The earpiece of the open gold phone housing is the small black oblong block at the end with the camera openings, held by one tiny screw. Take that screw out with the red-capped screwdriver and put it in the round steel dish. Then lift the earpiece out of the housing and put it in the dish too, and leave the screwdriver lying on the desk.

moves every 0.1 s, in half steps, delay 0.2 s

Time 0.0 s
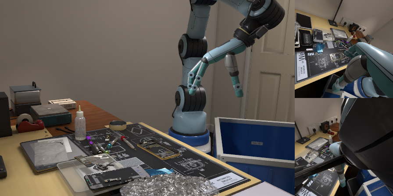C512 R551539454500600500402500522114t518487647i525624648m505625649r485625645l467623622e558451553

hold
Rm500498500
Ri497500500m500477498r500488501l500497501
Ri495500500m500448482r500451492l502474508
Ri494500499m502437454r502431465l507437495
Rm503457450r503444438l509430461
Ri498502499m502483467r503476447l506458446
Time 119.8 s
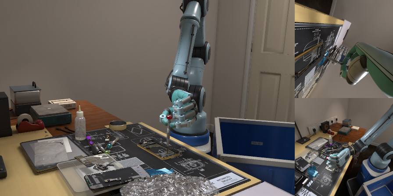C512 R516565452433522429573504432000t521545628i522565630m508553575r488551566l474549560e554462578

R504502496501552499500e494476429
R503500494500556500500e502478411
R500500494500560500500
R500500494500568500500
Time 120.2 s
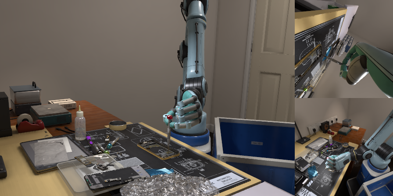C512 R516565452416523451551504414000t521545628i522565630m508553575r488551566l474549560e553461573

R499502493501576499500
R502502493501584499500
R502504493501584499500
R503504494503578500500
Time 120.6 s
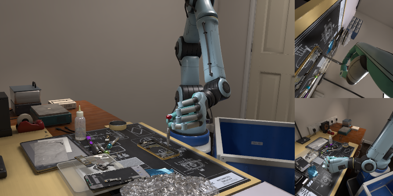C512 R515565453404524487515503401000t521545628i522565630m508553575r488551566l474549560e556459556

R502504496503564500500
R503504497501548501500
R501504499500528500500
hold
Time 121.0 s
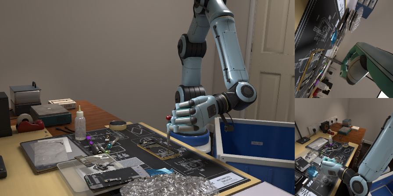C512 R516565454408525531469504405000t521545628i522565630m508553575r488551566l474549560e561463535

hold
hold
hold
R497500500
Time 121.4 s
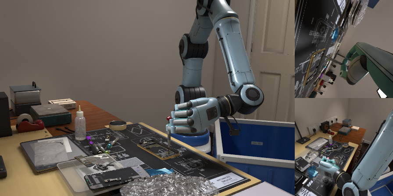C512 R516566454413525542458504409000t521545628i522565630m508553575r488551566l474549560e563465530

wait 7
R501502501
hold
hold
hold
hold
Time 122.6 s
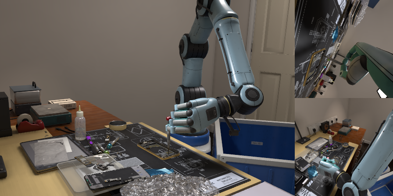C512 R516566454413525542458504409000t521545628i522565630m508553575r488551566l474549560e563465530

hold
R500500500501494501500
R501502501501484501500
R503502506499472501500
R504502504499460501500
R503500506499454501500
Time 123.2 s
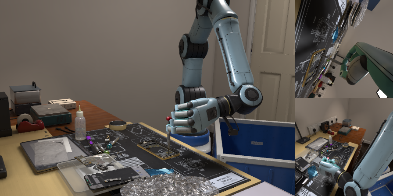C512 R516566454410524537463504407000t521545628i522565630m508553575r488551566l474549560e562465531

R501500504500452500500
R500500506500452500500
R501500504500452500500
R500500506500452500500
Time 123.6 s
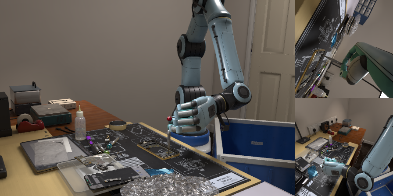C512 R516566454404524512489504401000t521545628i522565630m508553575r488551566l474549560e560462541

R500500506499452499500
R498500507499452499500
R498500507499452499500
R500500506500452500500e483506579
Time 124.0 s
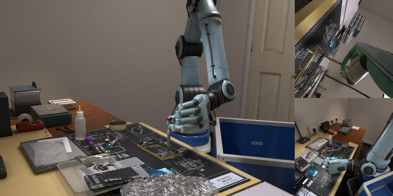C512 R516566453404524484517503402000t521545628i522565630m508553575r488551566l474549560e556460554

R498500504500452500500
R498500504500452500500
R497500506500454500500
R498500507500468500500
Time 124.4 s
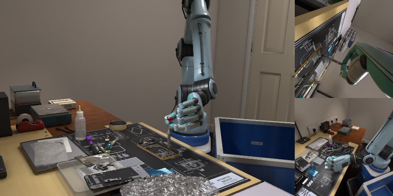C512 R516566453413524457545503411000t521545628i522565630m508553575r488551566l474549560e553460567

R498500504
hold
hold
hold
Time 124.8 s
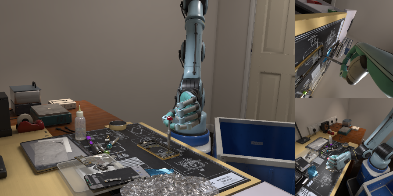C512 R517566453421524443560504420000t521545628i522565630m508553575r488551566l474549560e553461575

R497500500499492499500
R499502501499484499500
R497502503500472500500
R497502503500462500500
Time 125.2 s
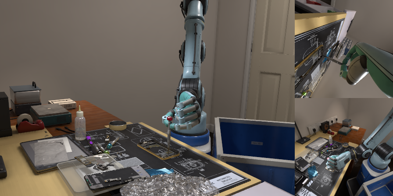C512 R517566453423524441561503421000t521545628i522565630m508553575r488551566l474549560e553461575

R496500504500456500500
R496502504501454499500
R496502504501454499500
R496502501501452499500
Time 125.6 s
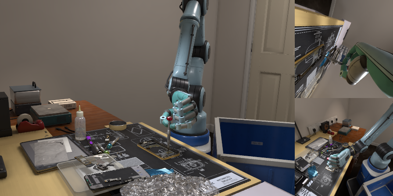C512 R517566453438523425577503437000t521545628i522565630m508553575r488551566l474549560e553461575

R494502500501452499500
R494502500501452499500
R494502503499454499500
R494502503499454499500
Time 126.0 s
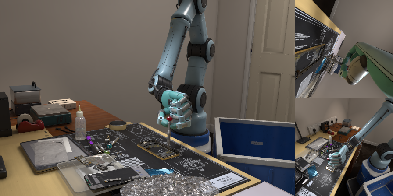C512 R517566452461524411592503461000t521545628i522565630m508553575r488551566l474549560e549460568

R494502500500454500500
R494500500500452500500
R494502500500452500500
R494502500500452500500
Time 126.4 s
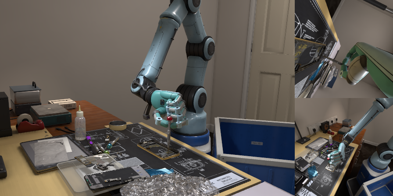C512 R518566453487524404599503487000t520545628i522565630m508553575r488551566l474549560e540460560

R494502497500454500500
R494500497500454500500
R493500496501454499500
R496500496500452500500
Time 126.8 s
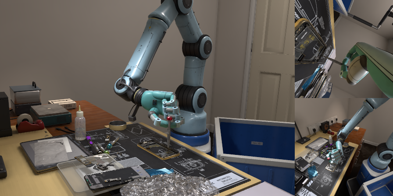C512 R518566453514525404599503515000t520545628i522565630m508553575r488551566l474549560e530463551

R494500497499452499500
R496500496499456499500
R497502497499470499500
R500500497500484500500
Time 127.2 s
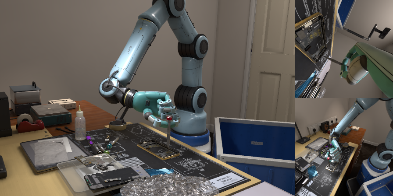C512 R518566453541525412591503542000t520545628i522565630m508553575r488551566l474549560e521466543

hold
hold
R500500497
hold
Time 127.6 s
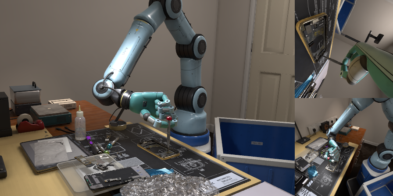C512 R519567453549525417586502551000t520545628i522565630m508553575r488551566l474549560e517469538

hold
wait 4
R500496500
R501492499500502500500
R503490500500512500500
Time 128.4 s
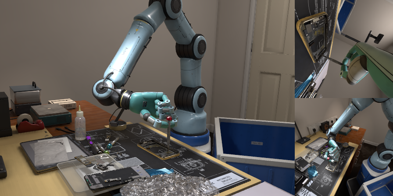C512 R519566453549525417586502551000t520545628i522565630m508553575r488551566l474549560e517469538

R503494500500526500500
R504498502500546500500
R506500500500560500500
R508498503500574500500
